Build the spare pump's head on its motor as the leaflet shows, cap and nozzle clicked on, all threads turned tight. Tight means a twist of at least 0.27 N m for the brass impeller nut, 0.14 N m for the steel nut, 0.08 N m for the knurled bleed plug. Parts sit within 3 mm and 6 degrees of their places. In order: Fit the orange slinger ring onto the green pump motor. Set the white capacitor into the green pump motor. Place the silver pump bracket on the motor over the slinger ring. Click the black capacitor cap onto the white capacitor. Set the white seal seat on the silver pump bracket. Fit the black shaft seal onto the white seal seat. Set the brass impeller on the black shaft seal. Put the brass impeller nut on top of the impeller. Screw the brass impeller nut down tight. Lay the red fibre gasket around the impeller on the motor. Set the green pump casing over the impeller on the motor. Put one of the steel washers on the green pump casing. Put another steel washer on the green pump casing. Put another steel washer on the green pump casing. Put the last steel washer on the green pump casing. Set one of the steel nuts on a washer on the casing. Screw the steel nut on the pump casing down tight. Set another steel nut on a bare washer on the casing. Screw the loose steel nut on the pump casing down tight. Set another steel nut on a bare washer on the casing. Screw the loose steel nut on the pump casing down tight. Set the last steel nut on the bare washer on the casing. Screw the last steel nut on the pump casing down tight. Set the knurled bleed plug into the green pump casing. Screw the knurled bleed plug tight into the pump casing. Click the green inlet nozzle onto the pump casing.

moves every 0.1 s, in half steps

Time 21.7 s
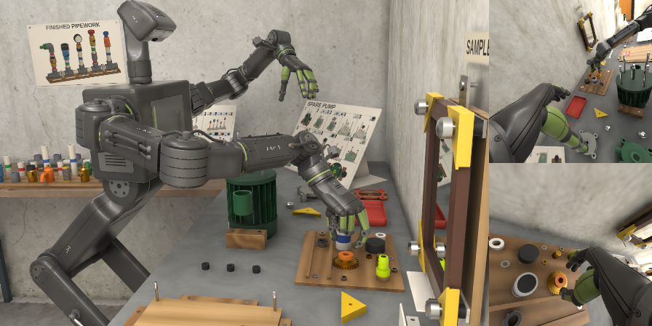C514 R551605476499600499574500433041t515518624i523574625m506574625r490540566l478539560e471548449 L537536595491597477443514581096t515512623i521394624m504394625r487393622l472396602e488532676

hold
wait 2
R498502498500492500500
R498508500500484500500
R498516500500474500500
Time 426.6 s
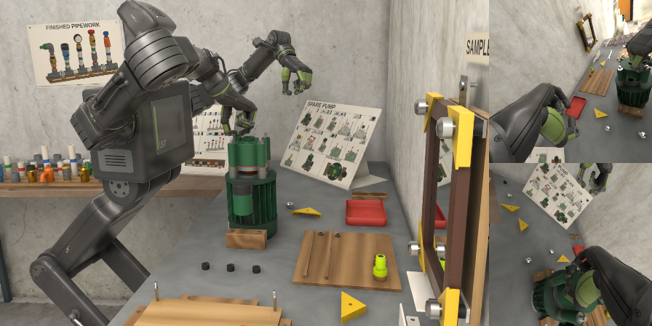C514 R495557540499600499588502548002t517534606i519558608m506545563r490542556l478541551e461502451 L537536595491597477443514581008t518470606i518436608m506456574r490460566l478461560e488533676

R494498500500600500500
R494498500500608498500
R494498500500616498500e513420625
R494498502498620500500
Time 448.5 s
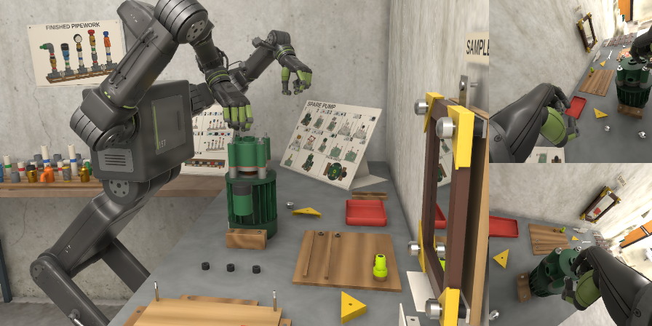C514 R496553540502600496557496418009t517530607i518565608m506543574r490540566l479539559e468481493 L536536595491597477443514581008t518470606i518436608m506456574r490460566l478461560e488533676

R590476499502456500500
R616484498502438500500e517532453
R624492497502428500500e519540447
R616504494502422498500e521550439
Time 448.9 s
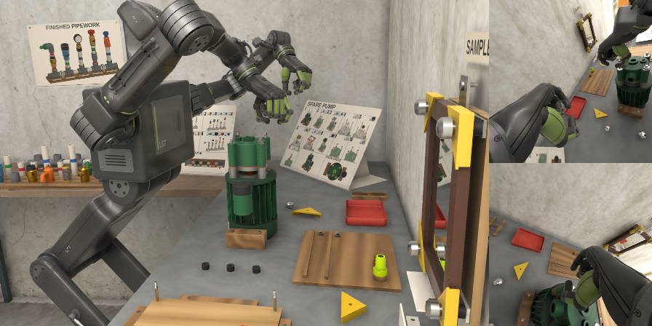C514 R521550540501600498587498451012t517528607i518566608m506543574r490540566l479539559e471487483 L536536595491597477443514581008t518470606i518436608m506456574r490460566l478461560e488533676

R600516489502420498500e520560433
R585530481502418498500e516568429
R571544476502420498500e512574429
R558560469502420498500e510586429
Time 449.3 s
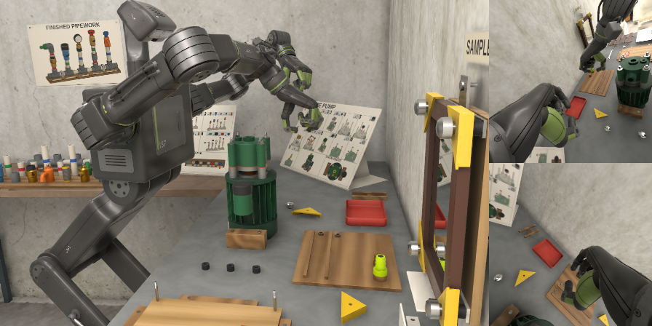C514 R538558536501600499600499509012t517528607i518566608m506543574r490540566l479539559e475501468 L536536595491597477443514581008t518470606i518436608m506456574r490460566l478461560e488533676

R548574463502420498500e509592437
R538582460502424498500
R532588458500428498500
R528588458500432498500
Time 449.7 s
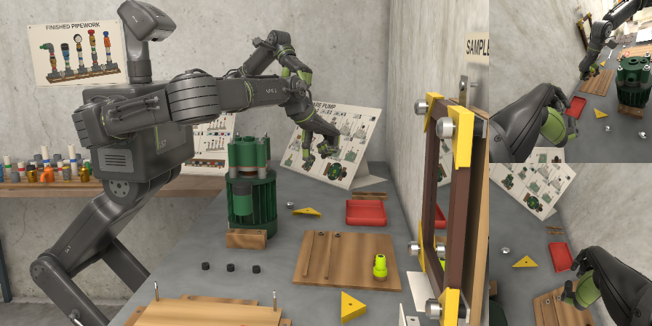C514 R546577527500600500580500560012t517528607i518566608m506543574r490540566l479539559e476521457 L537536595491597477443514581008t518470606i518436608m506456574r490460566l478461560e488533676

R528590456500432500500
R529594452498432498500e517624511
R533604450498432498500e520628535
R527604452498440500500
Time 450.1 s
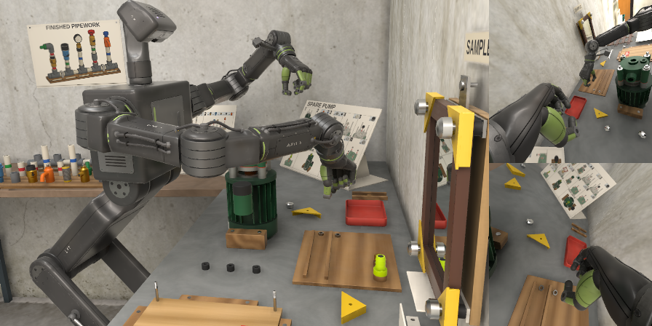C514 R553598518498600500542501591012t517528607i518566608m506543574r490540566l479539559e479546459 L537536595491597477443514581008t518470606i518436608m506456574r490460566l478461560e488534676

R522586463498452498500
R513568475498470498500
R505548488
R500528494500498498500
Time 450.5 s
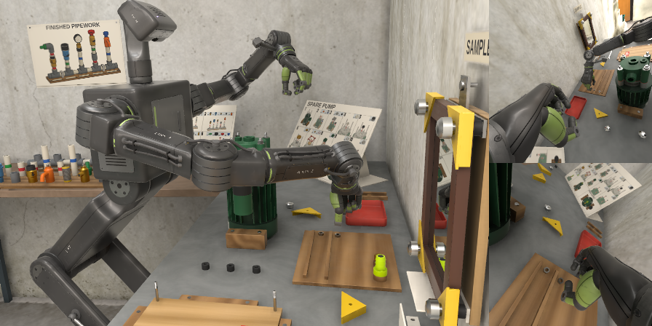C514 R555612514498600499525501597012t517528607i518566608m506543574r490540566l479539559e482556467 L537536595491597477443514581008t518470606i518436608m506456574r490460566l478461560e488533676

R500510496
hold
hold
hold
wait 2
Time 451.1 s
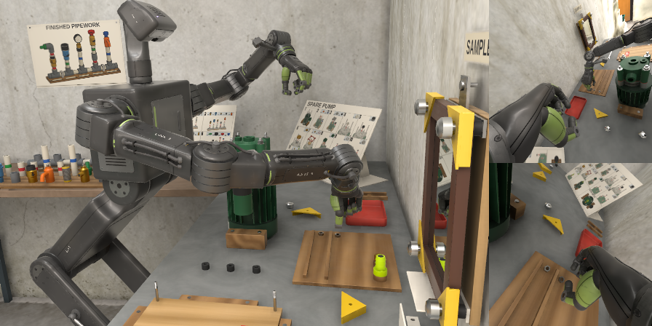C514 R555613513499600499525501597012t517528607i518566608m506543574r490540566l479539559e482557468 L537536595491597477443514581008t518470606i518436608m506456574r490460566l478461560e488533676

R496496498
R496494496
hold
hold
hold
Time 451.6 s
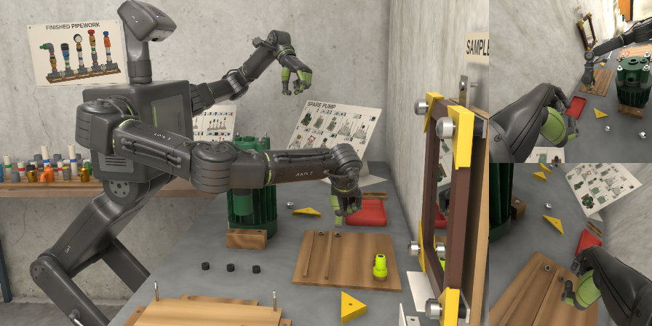C514 R555612513499600499525501597012t517528607i518566608m506543574r490540566l479539559e482557467 L537536595491597477443514581008t518470606i518436608m506456574r490460566l478461560e488533676

R498510498500504500500
R496524498500508500500
R496532498500508500500
R498530498500506500500
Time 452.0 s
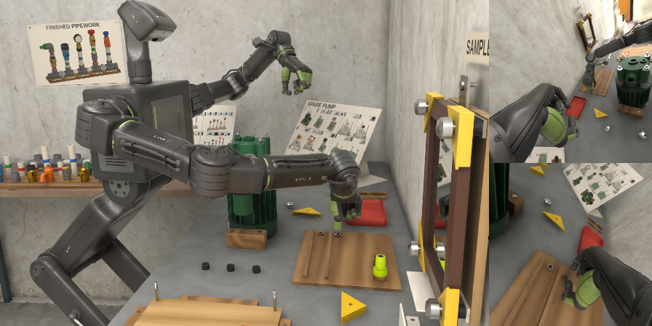C514 R555617513499600499529501596012t517528607i518566608m506543574r490540566l479539559e481559467 L537536595491597477443514581008t518470606i518436608m506456574r490460566l478461560e488533676

R498528498500504500500
R498522500
R498510500
hold
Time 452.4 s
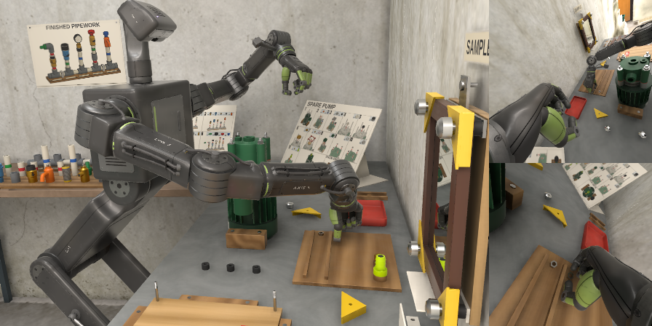C514 R555622513499600499531501595011t517528607i518566607m506543574r490540566l479539559e481562468 L537536595491597477443514581008t518470606i518436608m506456574r490460566l478461560e488533676

R496500498
Rt500505500i500495500
hold
hold
Ri500496501
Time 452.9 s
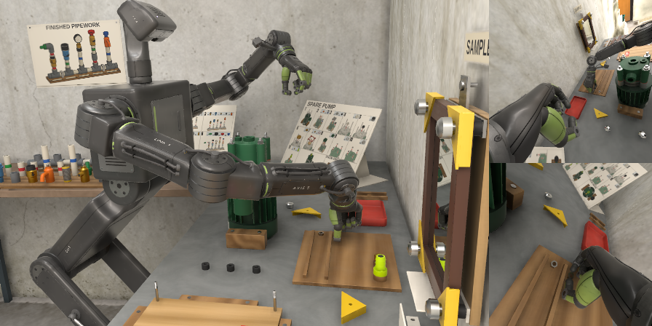C514 R555622513499600499531501595005t517532606i518562607m506543574r490540566l479539559e481562468 L536536595491597477443514581008t518470606i518436608m506456574r490460566l478461560e488533676

Ri500496501
Rt500497500i500495500
Rt500496500i500497500
Rt500501499i500499499
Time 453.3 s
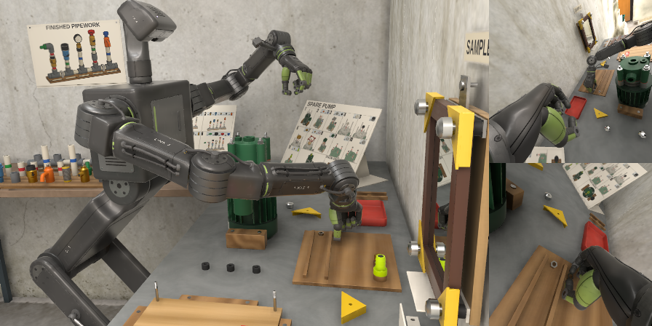C514 R555622513499600499531501595005t517531607i518558608m506543574r490540566l479539559e481562468 L537536595491597477443514581008t518470606i518436608m506456574r490460566l478461560e488533676

Rt501506498i501497498m500500497r500501498l500500498
Rt501508497i501495497r500500497
Rm500500497l501500497
Ri501495498m500500497r500500497
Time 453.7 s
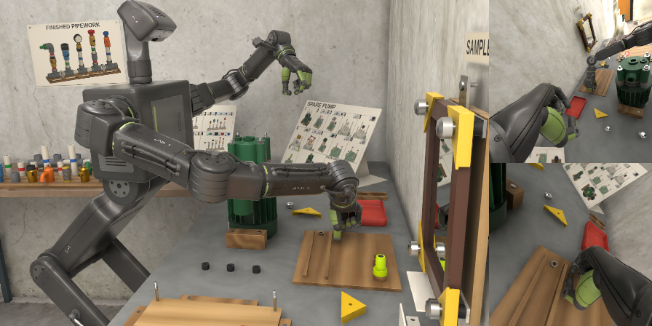C514 R555622513499600499531501595002t518534606i519558607m506543571r490540563l479539557e481562468 L537536595491597477443514581008t518470606i518436608m506456574r490460566l478461560e488533676

Rm500500497r500500497l501500498
Rt500505498i501494498m500500497l500500498
Rm500500497r500500497l500500498
R498494498
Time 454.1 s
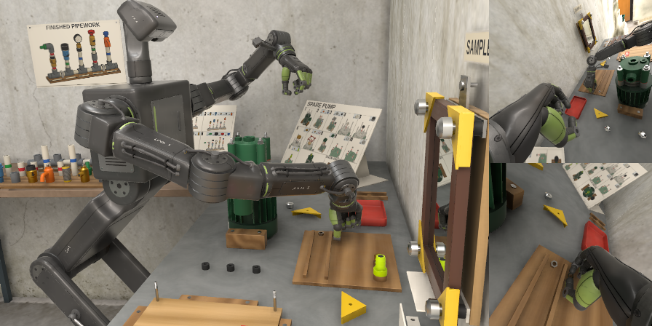C514 R555622513499600499531501595002t518534606i519558607m507543568r490540560l479539555e481562468 L536536595491597477443514581008t518470606i518436608m506456574r490460566l478461560e488533676

R498488498m500500497r500501497l500501498
R498478500
R498472500e504480494
R496456500500504498500m500501498r500501498l500501498
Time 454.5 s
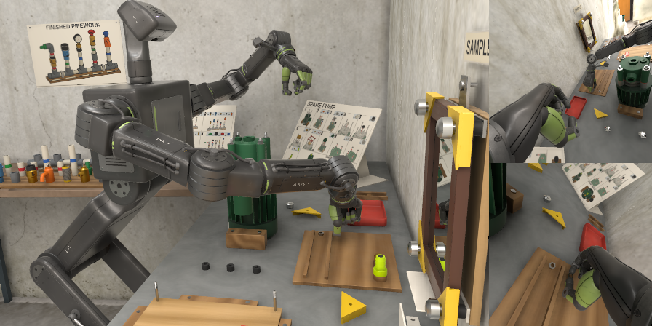C514 R555618513499600499531501595002t517534606i519558608m507543565r490541558l479540553e481560466 L537536595491597477443514581008t518470606i518436608m506456574r490460566l478461560e488533676

R492432502500508498500
R484406505500520496500
R478388509498532494500m500501499r499501499l500501499
R473378514498544494500e475422447
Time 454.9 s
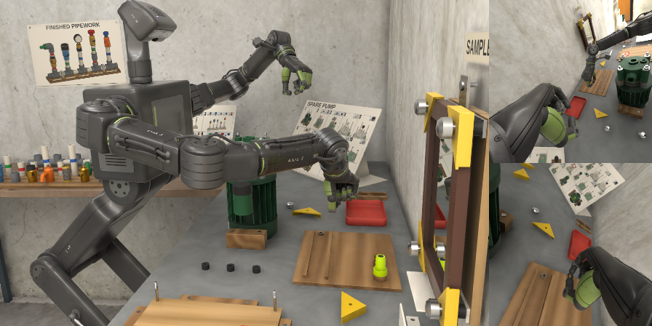C514 R553600514502600497544502590002t517534606i519558608m507545563r490542556l478541551e477550457 L537536595491597477443514581008t518470606i518436608m506456574r490460566l478461560e488533676

R471378516498550494500e480408459
R469378516496554494500
R471380516494556494500
R469380516494560494500
